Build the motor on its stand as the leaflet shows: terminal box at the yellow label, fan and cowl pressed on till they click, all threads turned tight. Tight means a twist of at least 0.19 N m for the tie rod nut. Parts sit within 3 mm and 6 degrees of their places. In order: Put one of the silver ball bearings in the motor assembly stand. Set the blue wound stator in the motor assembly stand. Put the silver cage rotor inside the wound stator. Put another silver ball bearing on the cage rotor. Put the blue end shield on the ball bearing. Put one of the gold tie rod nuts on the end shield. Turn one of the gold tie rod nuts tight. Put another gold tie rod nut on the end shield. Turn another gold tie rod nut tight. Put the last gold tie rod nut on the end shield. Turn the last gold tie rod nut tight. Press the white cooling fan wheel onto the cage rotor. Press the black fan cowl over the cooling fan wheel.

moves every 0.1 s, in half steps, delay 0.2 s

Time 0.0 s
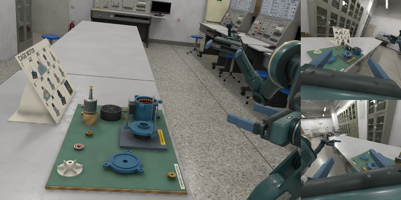C521 R577548538458507409409490541110e649601584 L569567426435507575575494566110e659607358

hold
R500494500 L500494500
R500480500e500482500 L500480500e500482500
R500464500e500464500 L500464500e500464500
R500452500e498454502 L500452500e498454498
R500450500e497454505 L500450500e493454495
R500454500e498456502 L500454500e496458499
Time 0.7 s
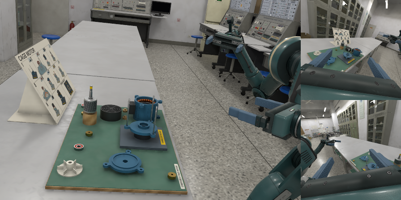C521 R577543538458507409409490541110e649597584 L569562426435507576575494566110e659603357

R500464500e502462498 L500464500e505462503
R500478500e507472493 L500478500e511470506
hold
hold
hold
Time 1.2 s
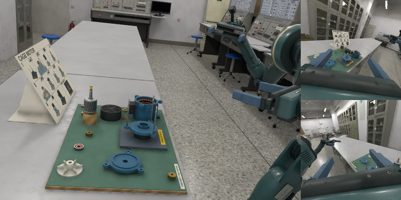C521 R577533538458507409409490541110e649585584 L569552426435507576575494566110e659592358

hold
hold
B501499500
B505494500
B510488500
B515482499
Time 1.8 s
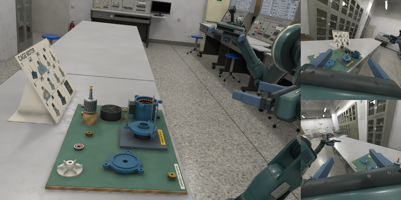C521 R577533539458507409409490541110e648586585 L568552426435506576575494566110e658592358

R498502502 B520477499
B524472499
B527469499
B528467499
B529465499
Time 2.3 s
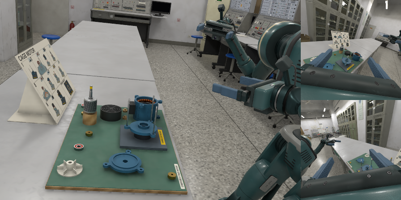C521 R564533551458507410409490541110e636586596 L555552439435507576576494565110e645592370

B530465499
B529466499
B527468499
B524472499
B521476499
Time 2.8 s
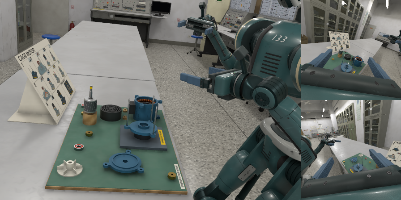C521 R546533569458507410410490541110e619586613 L537552456435507576576494565110e627592387

B516481499
B511486500
B506493500
hold
hold
